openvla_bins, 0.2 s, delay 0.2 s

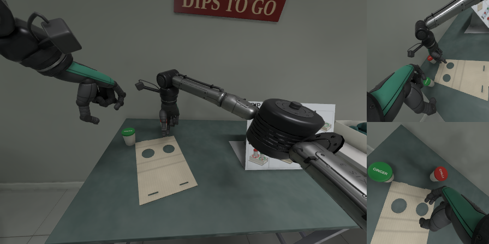R -78 45 518, -6 100 3, -3 -3 100, 45, tips 15 17 124, 24 76 126, 6 78 125, -10 40 66, -22 39 59. L -197 -18 322, -7 84 53, -36 48 -80, 33, tips 16 -12 116, 16 -76 108, 6 -44 74, -10 -40 66, -21 -39 60. Base. Camera 1168, 6 -84 -53

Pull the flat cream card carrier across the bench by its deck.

128 128 128 128 128 128 83 128 132 128 128 126 128 128 126 128 128 128 127 128 128 127 130 142 148 127 152 143 54 128 126 127 129 131 127 128 128 127 128 128 127 128 128 127 128 128 128
